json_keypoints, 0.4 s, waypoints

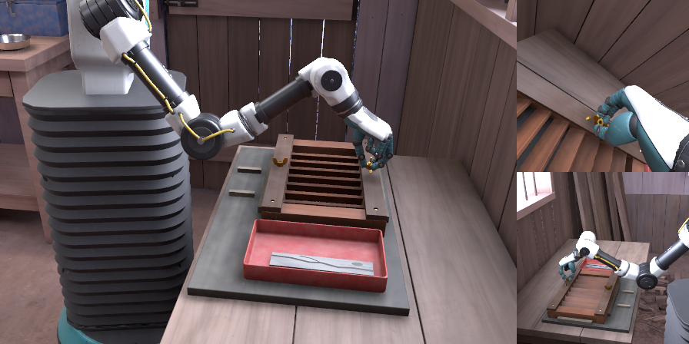R 593 -336 102, 0 0 -100, 97 -23 0, 6, tips 15 36 124, 24 58 126, 6 57 125, -10 43 56, -22 42 51. Base. Camera 247 -1334 603, 9 88 -46, 100 -9 1
{"arm": {"points": [593.5, -336.0, 221.9, 580.6, -333.0, 101.9, 606.3, -339.0, 101.9], "thumb": [15.2, 36.0, 124.3], "index": [23.6, 57.9, 125.5], "middle": [5.9, 57.0, 125.1], "ring": [-10.1, 42.6, 55.9], "little": [-21.9, 41.7, 50.6]}, "base": [0.0, 0.0, 0.000]}

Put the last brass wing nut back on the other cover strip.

{"arm": {"points": [602.7, -328.1, 222.0, 592.6, -325.8, 102.0, 612.2, -330.2, 102.0], "thumb": [16.0, 46.4, 121.0], "index": [22.6, 51.4, 123.3], "middle": [5.6, 53.2, 123.5], "ring": [-10.2, 42.8, 55.9], "little": [-21.5, 41.7, 50.5]}}
